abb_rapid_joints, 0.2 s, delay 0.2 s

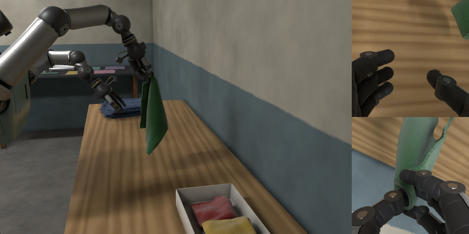R joints 139 -14 -118 58 -73 37 40, 625 94 438, 43 0 -90, -47 85 -22, 0, tips 0 -7 145, 23 -3 144, 0 11 149, -23 -6 143. L joints 135 80 -123 140 -61 -15 -128, 502 285 249, 64 -18 -74, -13 -98 12, 40, tips 0 29 145, 23 -28 147, 0 -28 147, -23 -29 147. Torso joints 706. Base. Camera 482 -1301 674, 18 94 -29, 98 -19 0
T_ROB_R: MoveAbsJ [139.0,-13.8,-117.6,58.3,-73.3,36.7,40.4], vmax, fine, tool0;
T_ROB_R: g_MoveTo 0.3;
T_ROB_R: Set_thumb [0.0,-7.0,145.4];
T_ROB_R: Set_index [23.0,-2.9,143.6];
T_ROB_R: Set_middle [0.0,11.1,148.6];
T_ROB_R: Set_ring [-23.0,-5.6,143.0];
T_ROB_L: MoveAbsJ [135.4,80.2,-123.1,140.4,-61.3,-15.2,-127.8], vmax, fine, tool0;
T_ROB_L: g_MoveTo 40.1;
T_ROB_L: Set_thumb [0.0,29.4,144.9];
T_ROB_L: Set_index [23.0,-27.7,146.7];
T_ROB_L: Set_middle [0.0,-28.4,146.9];
T_ROB_L: Set_ring [-23.0,-28.5,146.9];
Set_torso [705.9];
Set_base [0.0,0.0,0.0];

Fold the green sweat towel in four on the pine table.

T_ROB_R: g_MoveTo 0.0;
T_ROB_R: Set_thumb [0.0,9.1,136.4];
T_ROB_R: Set_index [23.0,-3.2,143.4];
T_ROB_R: Set_middle [0.0,-4.8,142.4];
T_ROB_R: Set_ring [-23.0,-6.3,143.0];
T_ROB_L: Set_thumb [0.0,29.7,145.0];
T_ROB_L: Set_index [23.0,-26.9,146.8];
T_ROB_L: Set_middle [0.0,-28.2,147.1];
T_ROB_L: Set_ring [-23.0,-28.6,146.7];
Set_base [0.1,-0.2,0.0];
